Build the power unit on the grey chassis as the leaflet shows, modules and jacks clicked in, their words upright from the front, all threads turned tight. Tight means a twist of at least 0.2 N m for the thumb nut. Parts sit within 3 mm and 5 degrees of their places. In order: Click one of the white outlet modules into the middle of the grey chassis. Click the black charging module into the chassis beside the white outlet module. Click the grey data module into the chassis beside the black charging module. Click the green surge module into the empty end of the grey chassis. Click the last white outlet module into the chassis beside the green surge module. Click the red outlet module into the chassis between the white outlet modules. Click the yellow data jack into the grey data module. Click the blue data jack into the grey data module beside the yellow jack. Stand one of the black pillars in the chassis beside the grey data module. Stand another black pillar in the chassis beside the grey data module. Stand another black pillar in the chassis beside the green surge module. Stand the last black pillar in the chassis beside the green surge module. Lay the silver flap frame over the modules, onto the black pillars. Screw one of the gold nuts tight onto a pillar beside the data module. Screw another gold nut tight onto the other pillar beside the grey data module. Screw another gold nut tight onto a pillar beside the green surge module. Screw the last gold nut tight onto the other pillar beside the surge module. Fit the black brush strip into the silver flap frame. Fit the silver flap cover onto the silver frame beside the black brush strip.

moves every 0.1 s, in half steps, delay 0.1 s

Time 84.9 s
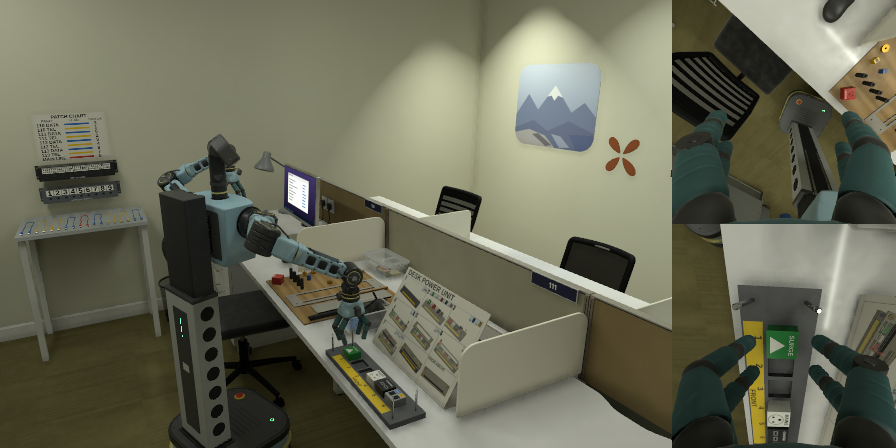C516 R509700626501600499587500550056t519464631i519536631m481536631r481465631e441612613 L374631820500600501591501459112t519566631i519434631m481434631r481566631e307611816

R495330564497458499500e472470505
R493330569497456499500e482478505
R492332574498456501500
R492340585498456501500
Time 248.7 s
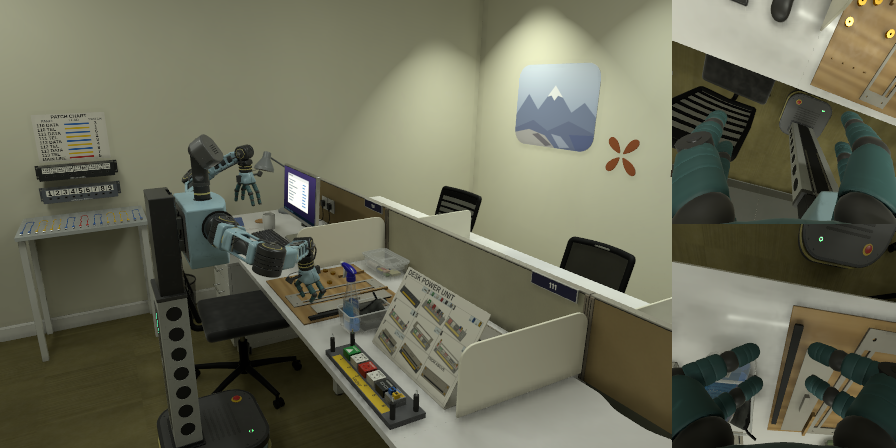C516 R472698690510599508442499581041t519471613i519529613m481528613r481471613e447629610 L394631813500600501572501430112t519566631i519434631m481434631r481566631e329611832

R528502665494514507500
R557500663497514508500
R577500659497514508500
R587502653498514507500
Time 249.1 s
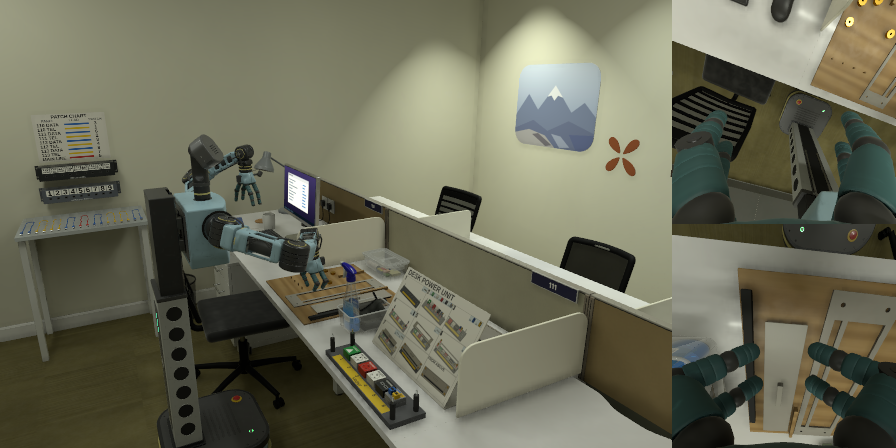C516 R476699716506600503448500586041t519471613i519529613m481528613r481471613e463635635 L394631813500600501572501430112t519566631i519434631m481434631r481566631e329611832

R589508646498514505500e521506670
R587514636498512505500
R576528614500510504500
R560542588499510503500
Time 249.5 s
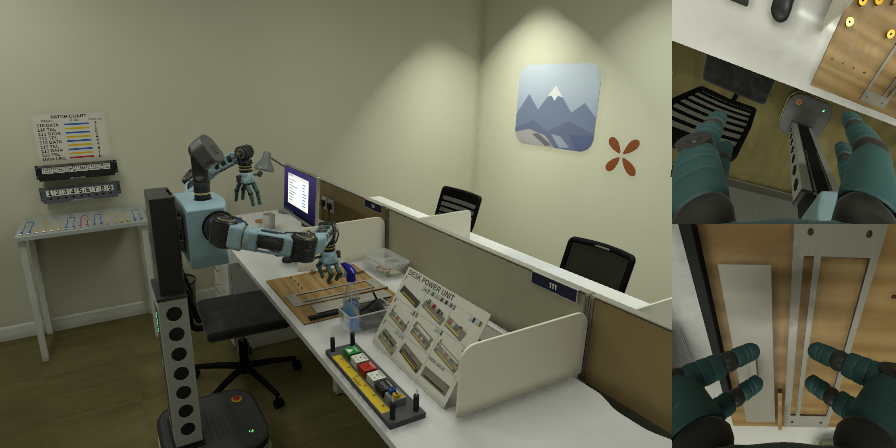C516 R490700739501600500455500589041t519471613i519529613m481528613r481471613e468637662 L394631813500600501572501430112t519566631i519434631m481434631r481566631e329611832

R541552555
R521552526
R511540506
hold
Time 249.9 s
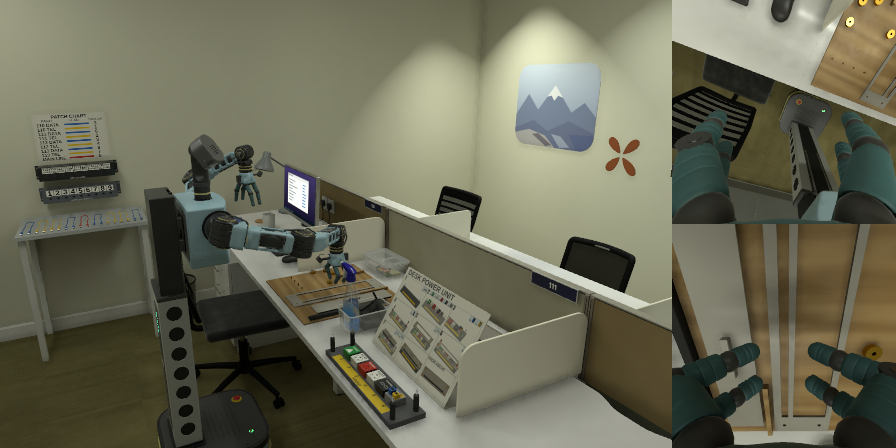C516 R496708748499600499458501591041t519471613i519529613m481528613r481471613e465640679 L394631813500600501572500430112t519566631i519434631m481434631r481566631e329611832

hold
R500502496502500499500
hold
hold
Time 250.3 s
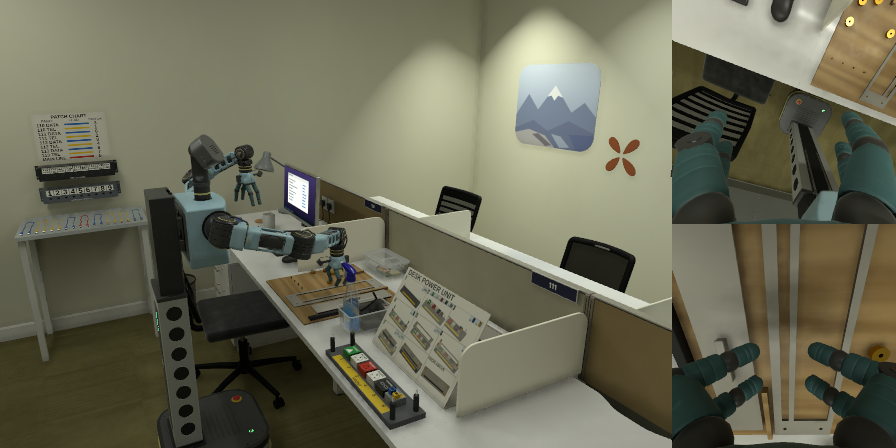C516 R497710748500600500458500591041t519471613i519529613m481528613r481471613e465641680 L394631813500600501572500430112t519566631i519434631m481434631r481566631e329611832

R499500498
hold
R499510498
R499530496
R499552496
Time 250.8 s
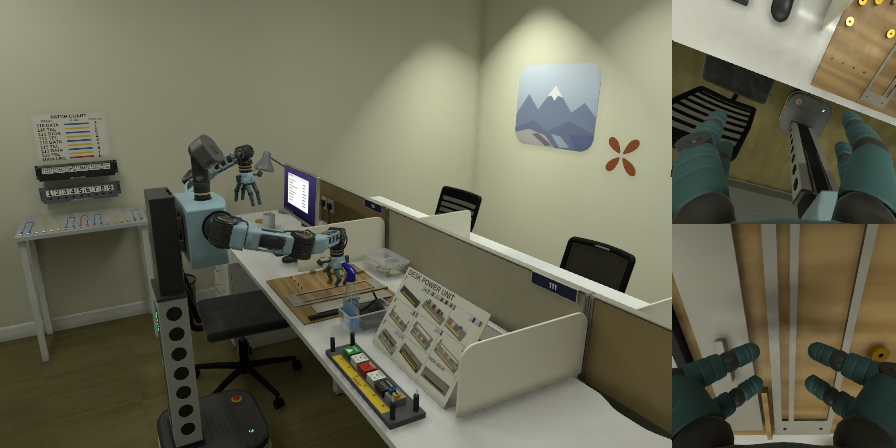C516 R497710748500600500458500591041t519471613i519529613m481528613r481471613e465641679 L394631813500600501572500430112t519566631i519434631m481434631r481566631e329611832

R500570496
R500572496
R499562496
R499542496
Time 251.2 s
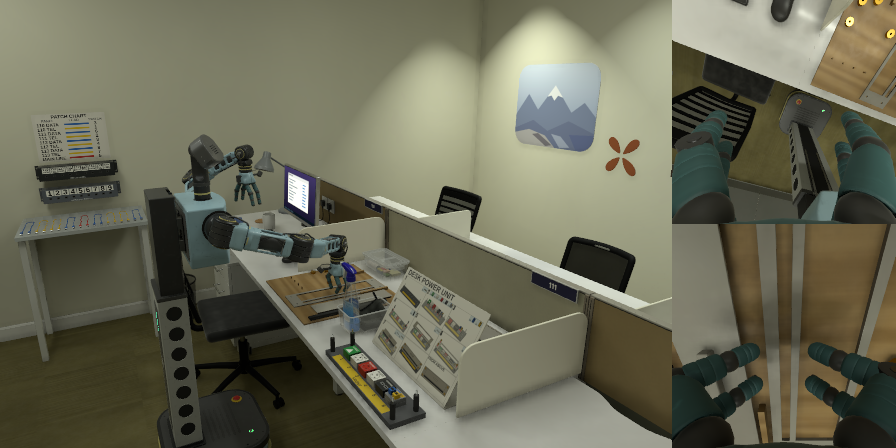C516 R497719748500600500458500591041t519471613i519529613m481528613r481471613e463645682 L394631813500600501572500430112t519566631i519434631m481434631r481566631e329611832

hold
R499510498
hold
hold
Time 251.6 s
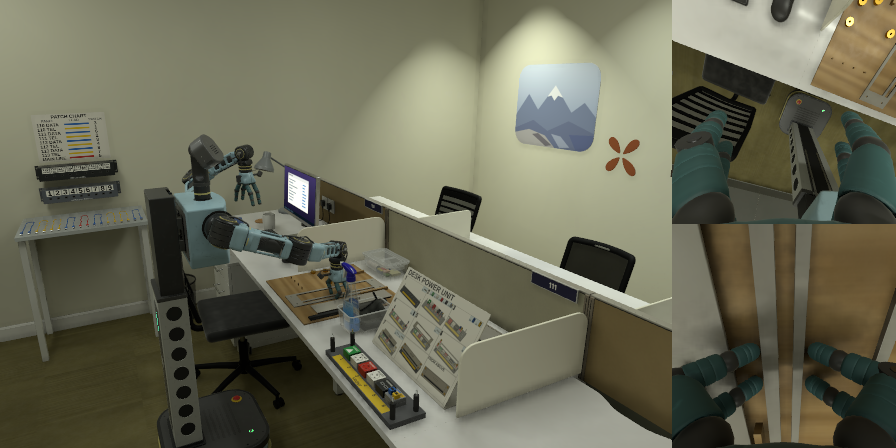C516 R497724748500600500458500591041t519471613i519529613m481528613r481471613e462648683 L394631813500600501572500430112t519566631i519434631m481434631r481566631e329611832

hold
Rt500503497i500497497m500497497r500503497
Rt500509496i500491496m500492496r500509496
R499500496t500509497i500491497m500491497
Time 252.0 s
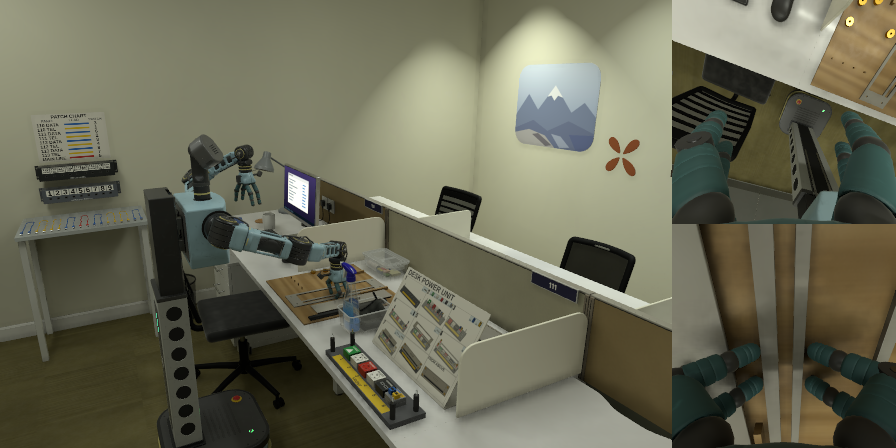C516 R497725748500600500458500591038t519473611i519527612m481527612r481472612e461648683 L394631813500600501572500430112t519566631i519434631m481434631r481566631e329611832

Rt500499500i500490498m500491498r500499500
Rt500500499i500499498m500499498r500501498
Rt500501498i500499498m500499498r500503498
R499502496t500506497i500496497m500496497r500508496
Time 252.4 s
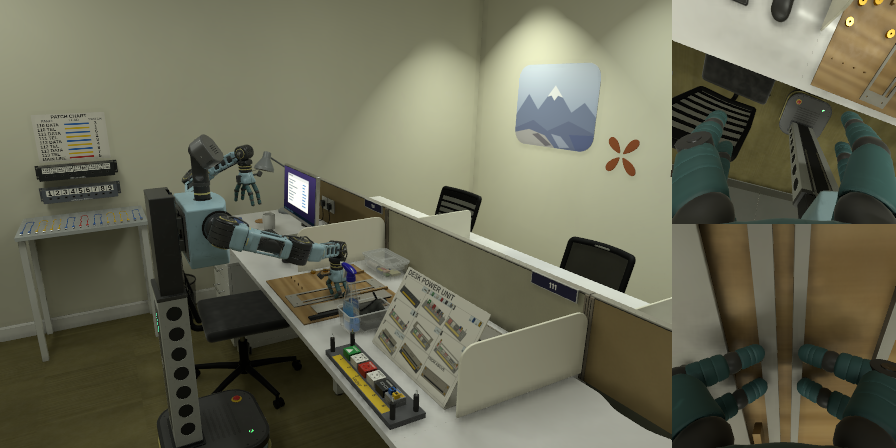C516 R497724748500600500458500591028t519476609i519520609m481520609r481476609e462648683 L394631813500600500572500430112t519566631i519434631m481434631r481566631e329611832

Rt500506498i500495497m500495497
Rt500506498i500493497m500494497r500507497
Rt500506497i500493496m500493496r500508496
Rt500507497i500492496m500492496
Ri500491495m500491495r500509495
R499502498
Rt500508496i500490494m500490494r500510494
hold
Rt500509495i500488493m500489493r500512493
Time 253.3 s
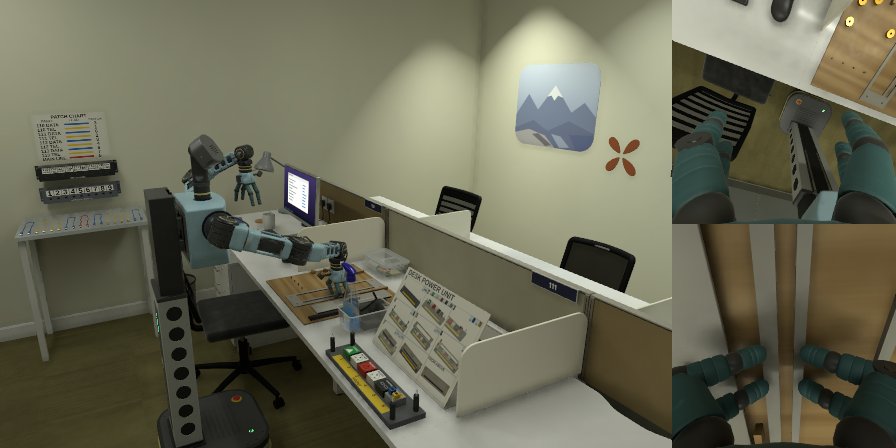C516 R497725748500600500458500591027t519478609i519521609m481521609r481478609e461648683 L394631813500600501572500430112t519566631i519434631m481434631r481566631e329611832

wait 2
R499494498
R499486498
R499472498
R495454498
R478428493503502501500
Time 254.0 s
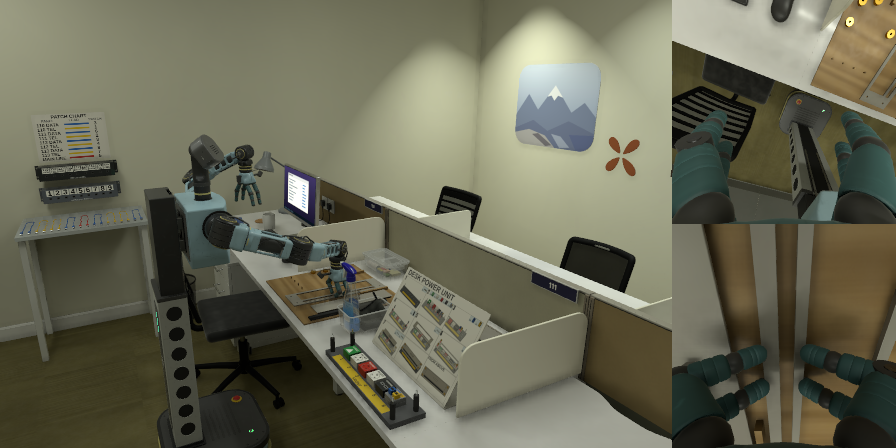C516 R497723748500600500458500591027t519478609i519521609m481521609r481478609e462647683 L395631813500600500572500430112t519566631i519434631m481434631r481566631e329611832

R455406489503508501500
R430408484501528502500t500508496i500487492m500487492r500511494
R411422481500548500500
R405446481500564500500e512488454
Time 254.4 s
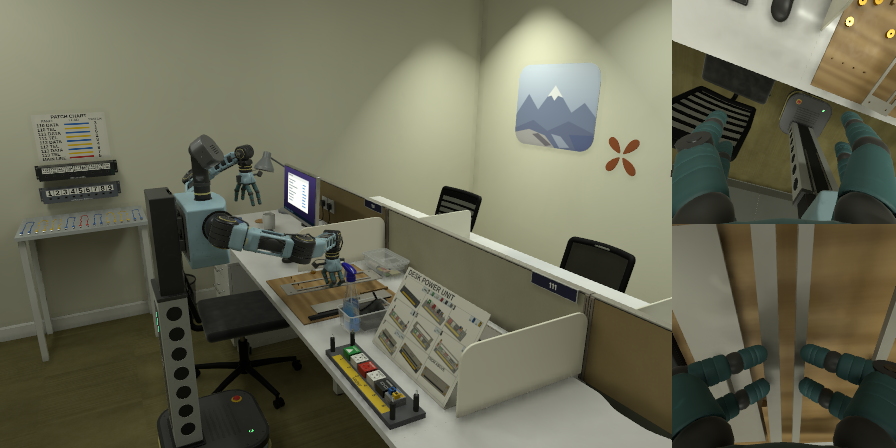C516 R490710747500600501465500594027t519479608i519522609m481522609r481479608e465644676 L394631813500600500572500430112t519566631i519434631m481434631r481566631e329611832

R407462480501570502500
R411474481501572502500
R416482483501572504500
R419486484499574503500
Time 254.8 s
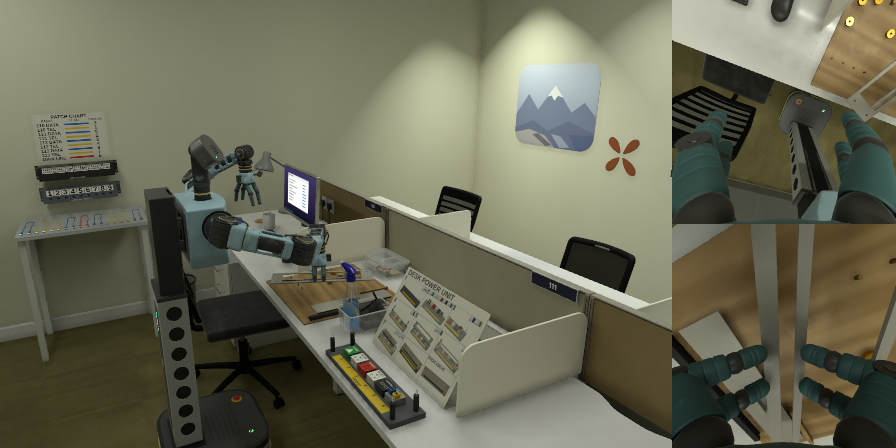C516 R476704744501600500501499600027t519479608i519522609m481522610r481479608e467642669 L394631813500600500572500430112t519566631i519434631m481434631r481566631e329611832

R421486485501574502500
R421486484501574502500
R423486483501574502500
R421486484501572502500
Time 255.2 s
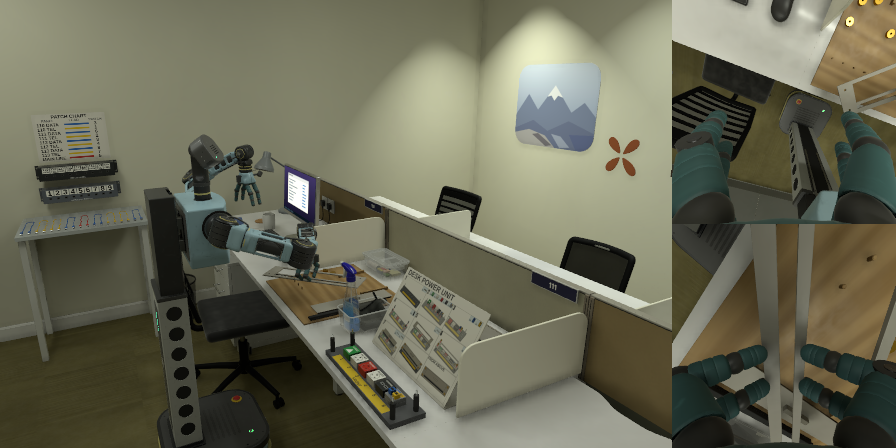C516 R464703742501600500540499592027t519479608i519522609m481522610r481479608e466645666 L394631813500600500572500430112t519566631i519434631m481434631r481566631e329611832

R418486482501572502500i500486491m500487491r500510495e496512495
R416486477501572502500
R412484468500572500500
R417484440500566500500
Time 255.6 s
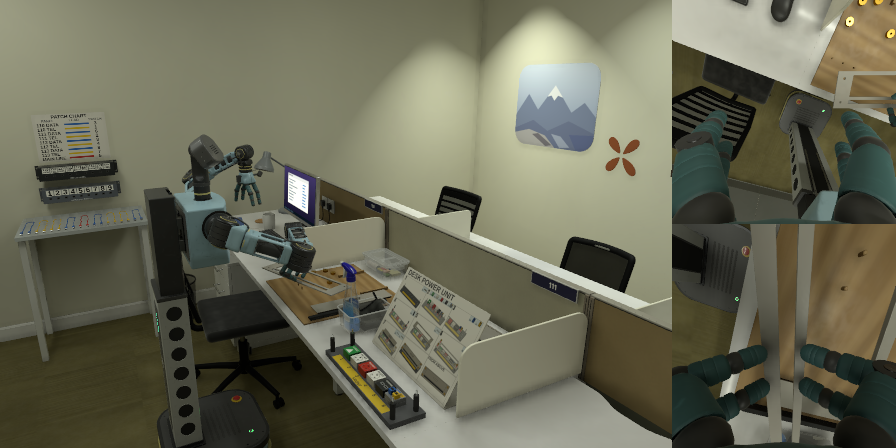C516 R452701740500600500573500569027t519479609i519522609m481522610r481479609e465647665 L394631813500600500572500430112t519566631i519434631m481434631r481566631e329611832

R429482410500556500500
R465484376501538502500
R506488356
R544494343
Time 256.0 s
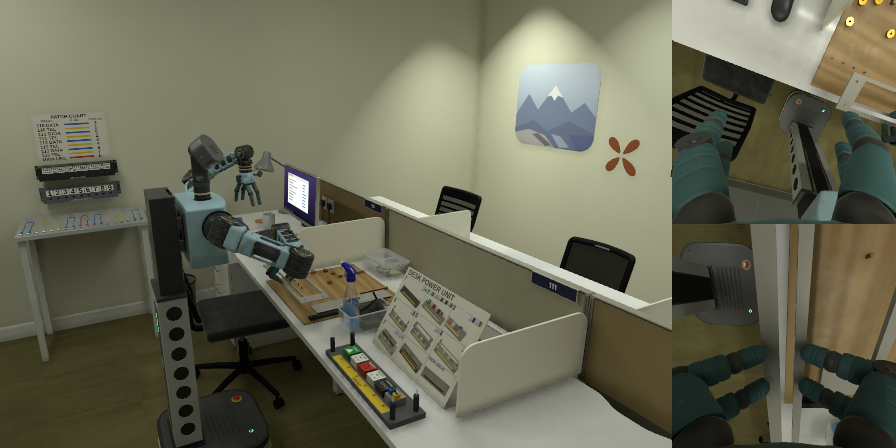C516 R442698727501600501589499545027t519479609i519522609m481522610r481479609e464649656 L394631813500600500572500430112t519566631i519434631m481434631r481566631e329611832

R568496343
R579498343
R581498344497500499500
R581498344
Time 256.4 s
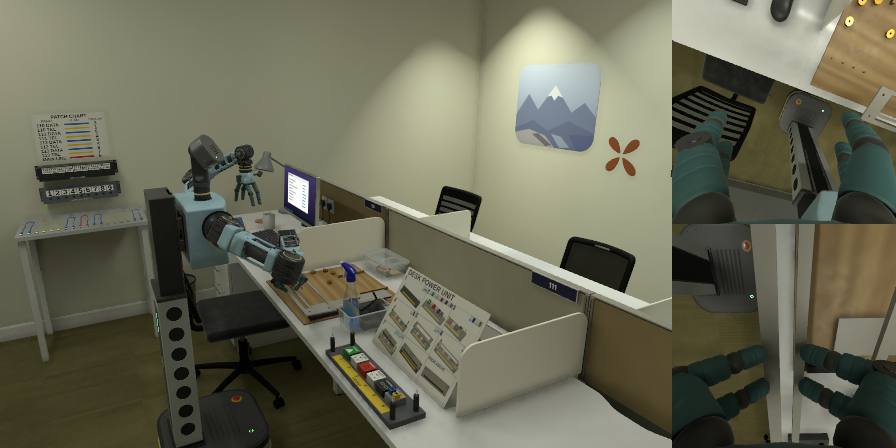C516 R452698703499600501590500543027t519479609i519522609m481521609r481479609e459643629 L394631813500600500572500430112t519566631i519434631m481434631r481566631e329611832

R578498341
R573496339
R565496335
R556496335
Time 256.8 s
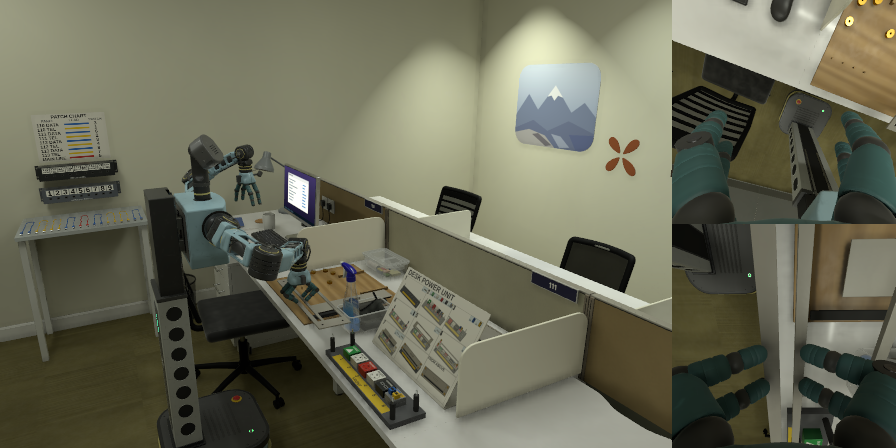C516 R463698679499600501590500544027t519479609i519521609m481521609r481479609e444631608 L394631813500600500572500430112t519566631i519434631m481434631r481566631e329611832

R549496333e395426444
R544496331t500507497i500486490m500487490e397436456
R542496331
R546496332
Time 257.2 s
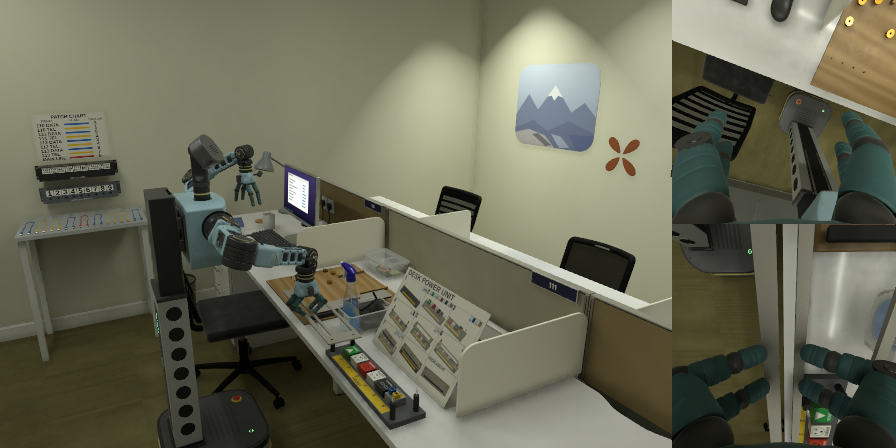C516 R471698653499600501590500544027t519478609i519521609m481521609r481478609e427618598 L394631813500600501572500430112t519566631i519434631m481434631r481566631e329611832

R555496337
R570496342i500487490m500492495
R583500350t500506497i500494499m500496501r500508496
R597502357t500506497m500497501r500506498
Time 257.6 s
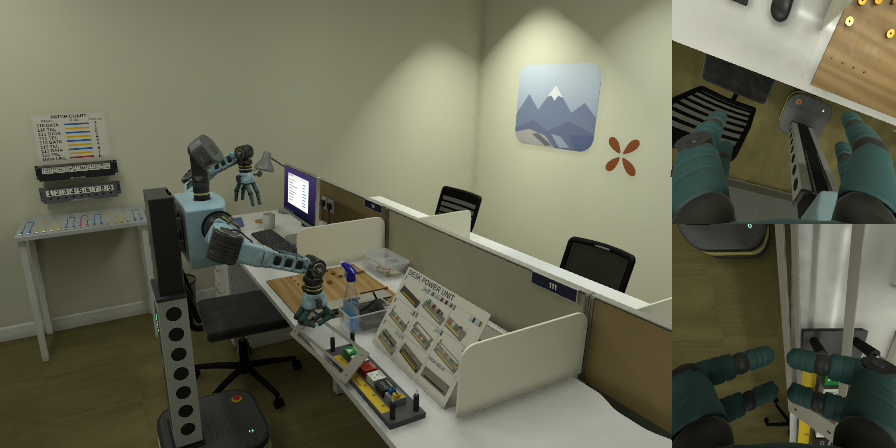C516 R480698628500600501590500543009t519485606i519510602m481510602r481488604e418613595 L394631813500600501572500430112t519566631i519434631m481434631r481566631e329611832

R592502383t500498502i500505507m500504506r500497505
R564500426t500499503i500506507m500505506r500495506
R531500464t500498503
hold
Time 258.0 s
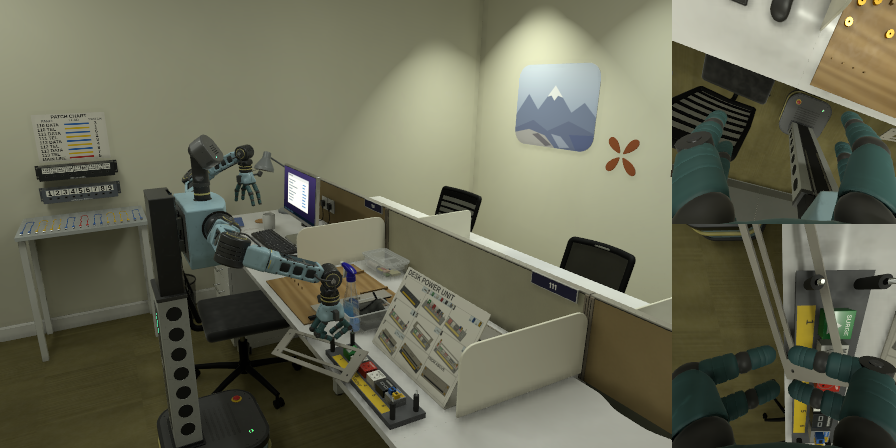C516 R493698610499600501590500543010t519486608i519512608m481512607r481487608e423615596 L395631813500600501572500430112t519566631i519434631m481434631r481566631e329611832

hold
hold
hold
Rt500499501i500501501m500501501r500499501
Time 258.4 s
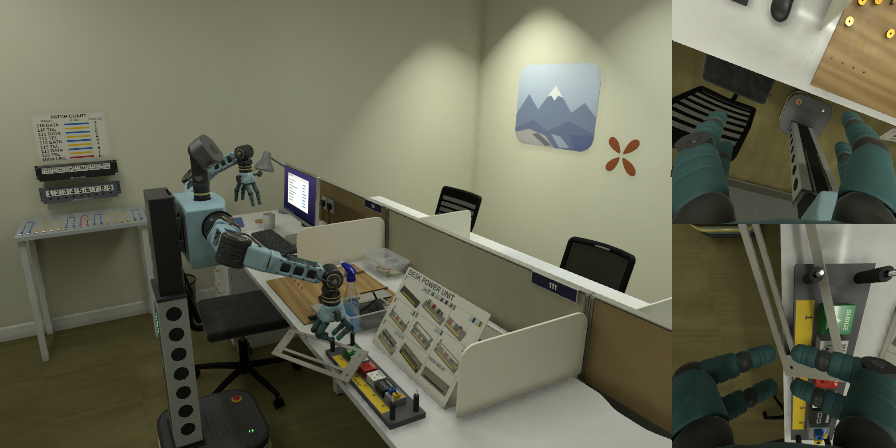C516 R494698609500600500590500543012t519486609i519514609m481514609r481486609e423616597 L394631813500600501572500430112t519566631i519434631m481434631r481566631e329611832

R497498499t500492510i500508510m500508510r500492510
Rt500476521i500526521m500526521r500475521
Rt500459521i500543521m500543521r500457521
Rt500458512i500540514m500540514r500460514
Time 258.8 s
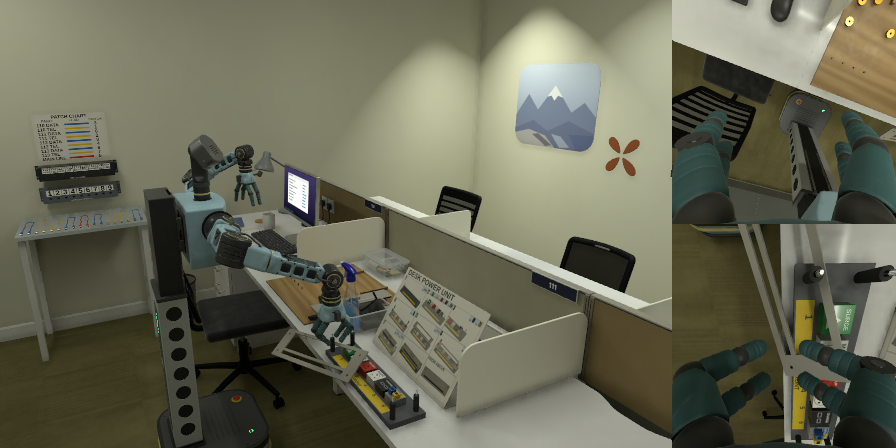C516 R494698609500600500590500543041t519471625i519527624m481527623r481473623e423616597 L394631813500600501572501430112t519566631i519434631m481434631r481566631e329611832

Ri500531503m500531503r500469503
Rm500517499
Rt500496499m500508499r500492499
hold
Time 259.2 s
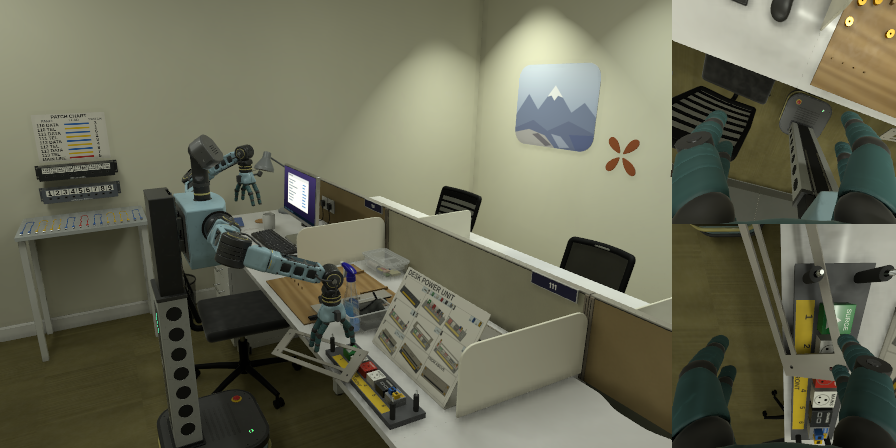C516 R494698609500600500590500543112t519435632i519564632m481564631r481436631e423616597 L395631813500600501572501430112t519566631i519434631m481434631r481566631e329611832

R496500500t500507500i500492500m500491500r500509500
R486500501500498496500t500511500i500488500m500488500r500512500
R474500504501496491500t500511500i500489500m500488500r500511500
R459502505503492486500t500510499i500490499m500489499r500510499
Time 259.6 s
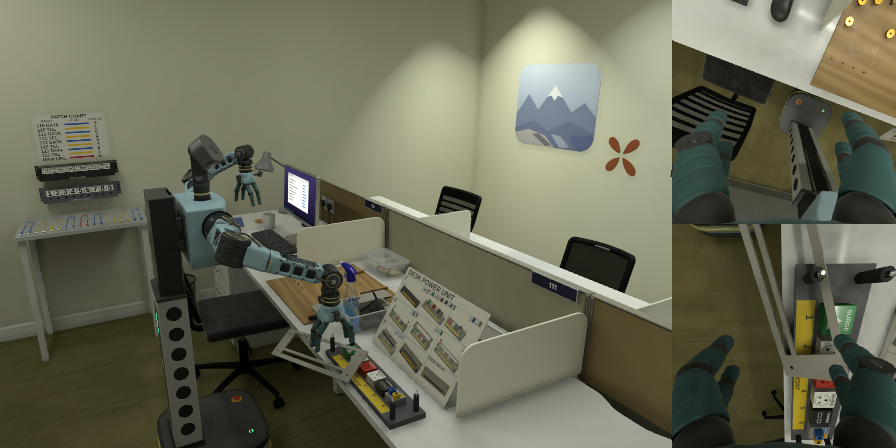C516 R493698609501600500590499544098t519443632i519557632m481557631r481443632e423616597 L395631813500600501572501430112t519566631i519434631m481434631r481566631e329611832

R446502506504490481500t500510500i500490500m500489500r500511500
R435504508506486476500t500511500i500489500m500488500r500511500
R424504510507486474500t500512500i500488500m500488500r500512500
R419506512509484473500t500511500i500489500m500488500r500511500
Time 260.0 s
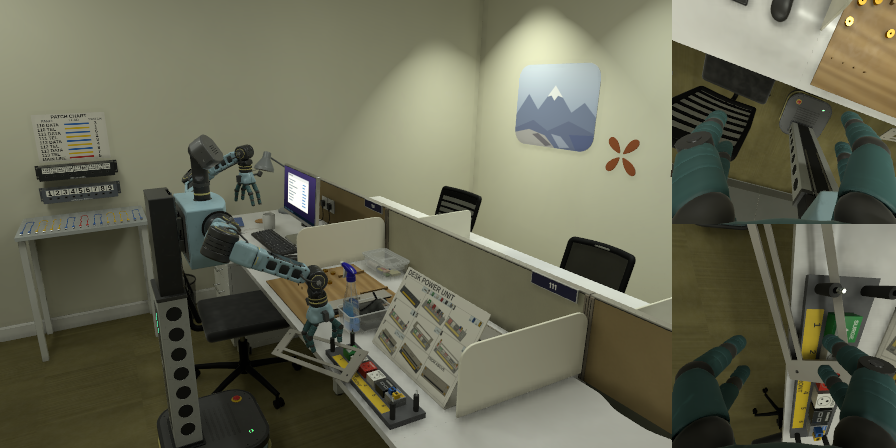C516 R485699610511599502587489548073t519456631i519545631m481544631r481455631e414611595 L394631813500600501572501430112t519566631i519434631m481434631r481566631e329611832

R418510515508484471500t500510500i500489500m500490500r500511500
R419514518509484473500t500503500i500495500m500494500r500505500
R426522524508484471500t500501500i500499500m500499500r500501500
R433528532511484472500t500503499i500495499m500496499r500505499e435488508
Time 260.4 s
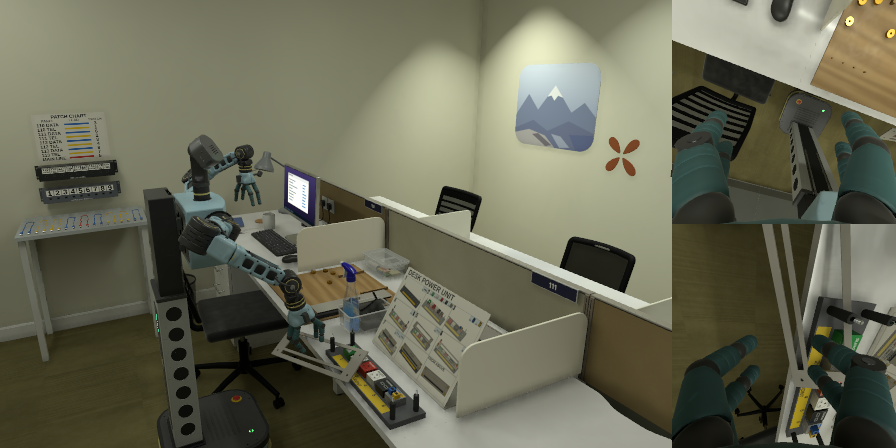C516 R473701613526596507580474555054t519465631i519535631m481534631r481465631e400604595 L394631813500600501572501430112t519566631i519434631m481434631r481566631e330611832

R442536540511484472500t500510499i500486498m500487498r500514498e448498505
R449542546511484472500t500501500i500498500m500498500r500502500e462512502
R457548549511484472500t500499500i500501500e469526497
R462550551513484472500m500505501e464546495
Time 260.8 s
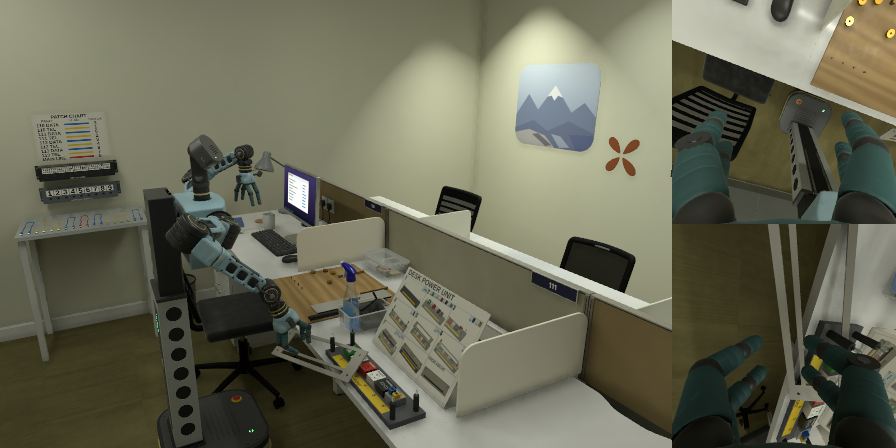C516 R465706619540591514570460560042t519470631i519528631m481528630r481472631e391603596 L394631813500600501572500430112t519566631i519434631m481434631r481566631e330611832

R468552551513484473500
R476552548512484476500r500499500
R486552542511486479500
R498548533
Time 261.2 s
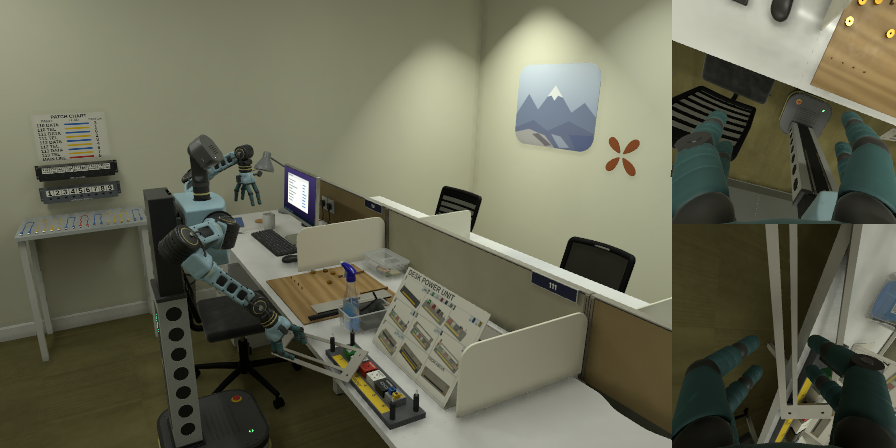C516 R461714626551583524558447562048t519468631i519532631m481532631r481468631e385611596 L394631813500600501572500430112t519566631i519434631m481434631r481566631e329611832

R506542526503494492500
R511532517
R511522511
R508512505
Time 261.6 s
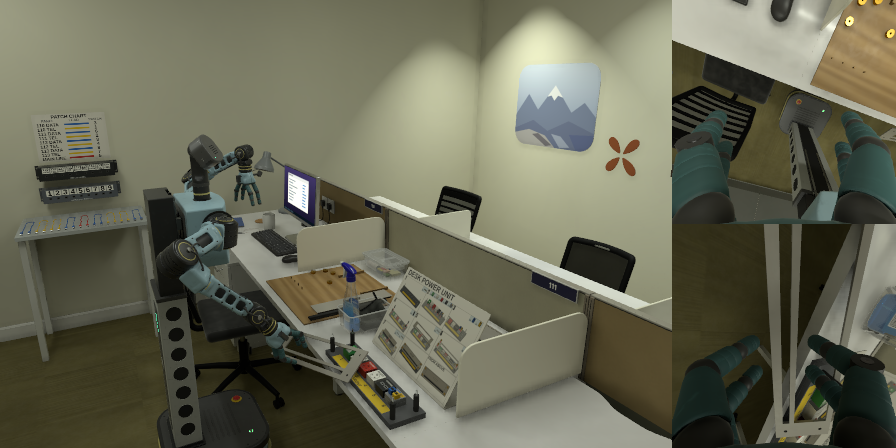C516 R462721631554580527553443563048t519468631i519532631m481532631r481468631e383621595 L394631813500600501572500430112t519566631i519434631m481434631r481566631e329611832

R503506503
hold
hold
hold
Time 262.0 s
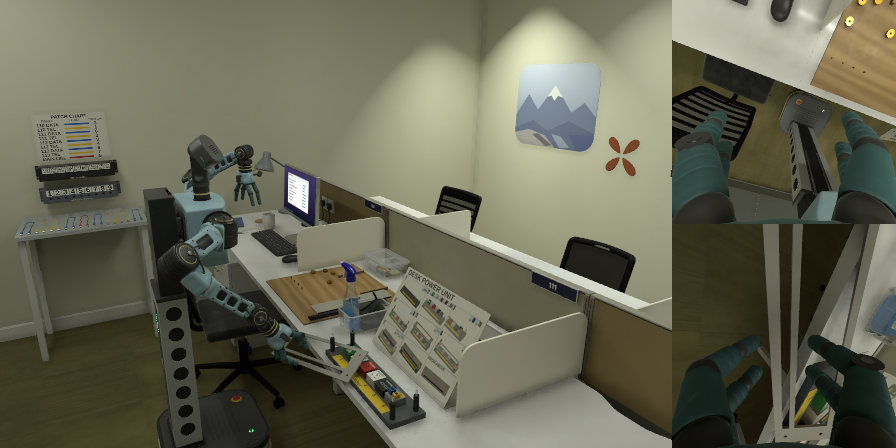C516 R463722631554580527553443563048t519468631i519532631m481532631r481468631e383624595 L394631813500600501572500430112t519566631i519434631m481434631r481566631e329611832

R508510503
R516522507
R524536512
R528542513500502500500
R529540508e541534495
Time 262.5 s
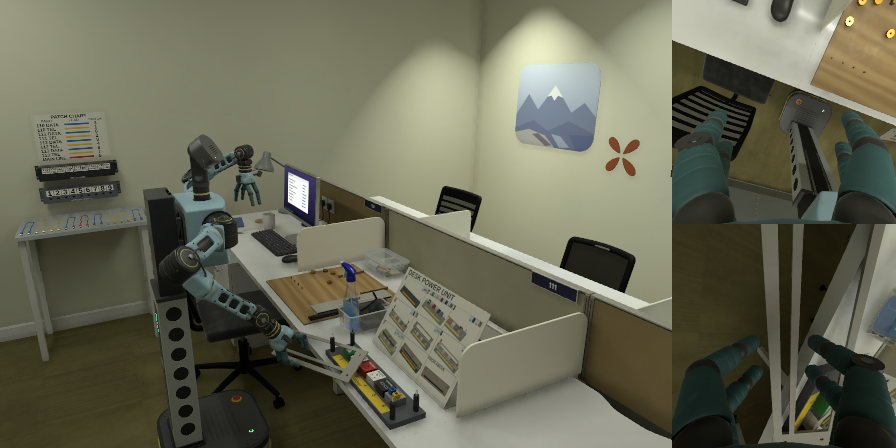C516 R465724632554580527552443563048t519468631i519532631m481532631r481468631e384628595 L394631813500600501572500430112t519566631i519434631m481434631r481566631e329611832

R523530508e562502489
R511518506e558484488
R505510507
hold
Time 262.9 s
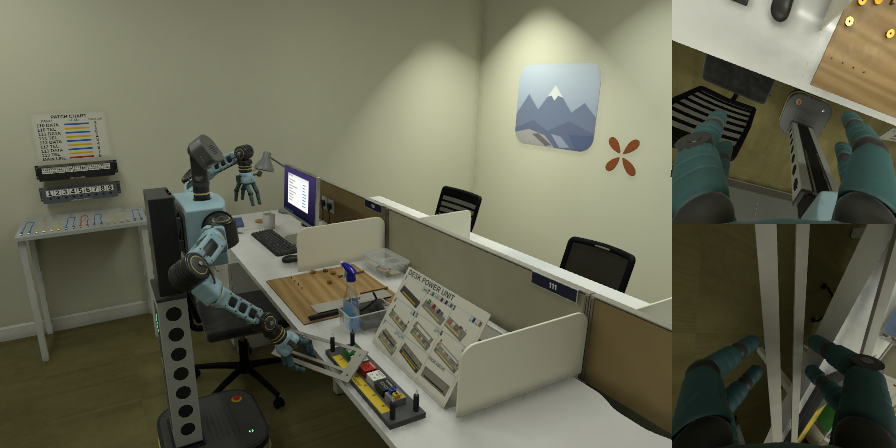C516 R469730633554580527553443563048t519468631i519532631m481532631r481468631e392631594 L394631813500600501572500430112t519566631i519434631m481434631r481566631e329611832

hold
hold
hold
Rt500506500i500494500m500494500r500506500
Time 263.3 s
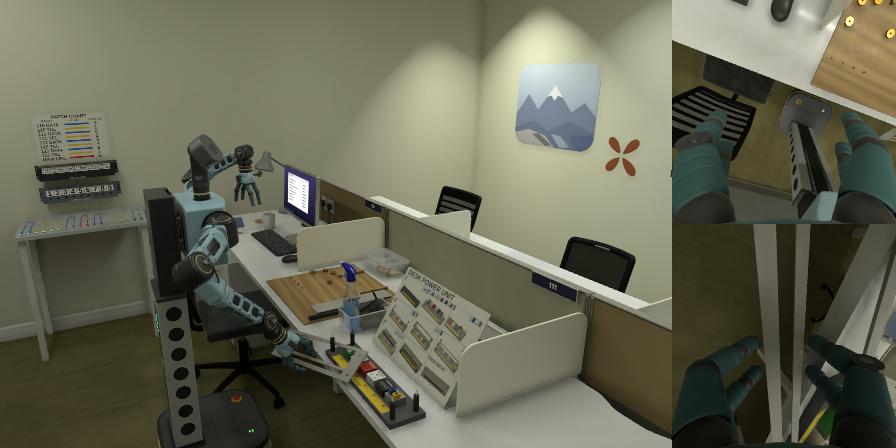C516 R469730634554580527553443563048t519468631i519532631m481532631r481468631e394631594 L394631813500600501572500430112t519566631i519434631m481434631r481566631e329611832

Rt500503500i500496500m500496499r500504499
Rt500512498i500481496m500481496r500519496
Rt500505500i500495500m500495500r500505500
Rt500501500i500499500m500499500r500501500
